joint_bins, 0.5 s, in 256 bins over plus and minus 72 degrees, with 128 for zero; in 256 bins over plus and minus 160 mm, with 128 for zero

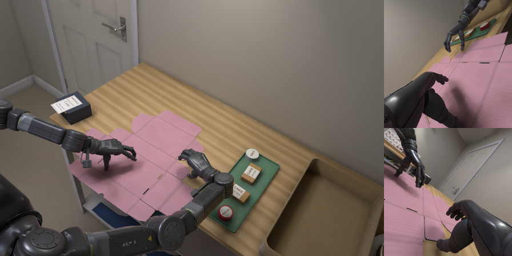R joints 58 25 -41 30 121 -73 -95, 623 -190 903, 18 55 -82, 26 78 57, 63, tips 15 8 125, 21 86 126, 4 86 126, -12 86 122, -28 88 109. L joints 61 37 -84 111 22 -52 58, 474 29 894, 20 -13 -97, -83 51 -24, 96, tips 15 12 123, 24 -106 124, 6 -106 125, -10 -40 66, -21 -39 60. Torso joints 339. Base. Camera -51 -589 1893, 62 36 -70, 58 -81 9

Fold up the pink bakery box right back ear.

126 126 128 132 126 132 130 166 128 128 128 128 128 128 128 128 128 128 128 128 128 128 128 125 127 128 126 124 129 129 255 128 128 128 128 128 128 128 128 128 128 128 128 128 128 128 128 128 128 128
